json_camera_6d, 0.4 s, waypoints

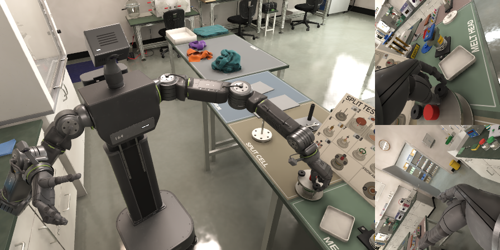R -274 164 558, 98 1 -22, -14 80 -59, 81, tips 13 -10 103, 18 89 104, 3 90 105, -11 90 102, -24 88 86. L 480 225 903, 8 79 60, -79 -32 53, 5, tips -1 -27 105, 26 -50 106, 6 -38 62, -8 -35 55, -18 -33 50. Base. Camera 852, -8 -79 -60
{"right": {"position": [-0.274, 0.164, 0.558], "rotation": [-0.171, -0.604, -0.779, -0.140, 0.797, -0.587], "gripper": 0.081, "thumb": [0.013, -0.010, 0.103], "index": [0.018, 0.089, 0.104], "middle": [0.003, 0.090, 0.105], "ring": [-0.011, 0.090, 0.102], "little": [-0.024, 0.088, 0.086]}, "left": {"position": [0.480, 0.225, 0.903], "rotation": [-0.614, 0.518, -0.596, -0.785, -0.321, 0.530], "gripper": 0.005, "thumb": [-0.001, -0.027, 0.105], "index": [0.026, -0.050, 0.106], "middle": [0.006, -0.038, 0.062], "ring": [-0.008, -0.035, 0.055], "little": [-0.018, -0.033, 0.050]}, "base": [0.000, 0.000, 0.000]}

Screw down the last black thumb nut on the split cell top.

{"right": {"position": [-0.274, 0.164, 0.558], "rotation": [-0.172, -0.603, -0.779, -0.140, 0.797, -0.587], "gripper": 0.081, "thumb": [0.013, -0.010, 0.103], "index": [0.018, 0.089, 0.104], "middle": [0.003, 0.090, 0.105], "ring": [-0.011, 0.090, 0.102], "little": [-0.024, 0.088, 0.086]}, "left": {"position": [0.480, 0.225, 0.903], "rotation": [-0.618, 0.514, -0.594, -0.782, -0.325, 0.532], "gripper": 0.018, "thumb": [0.009, -0.018, 0.105], "index": [0.017, -0.060, 0.105], "middle": [0.006, -0.038, 0.062], "ring": [-0.008, -0.035, 0.054], "little": [-0.018, -0.033, 0.050]}, "base": [0.000, 0.000, 0.000]}
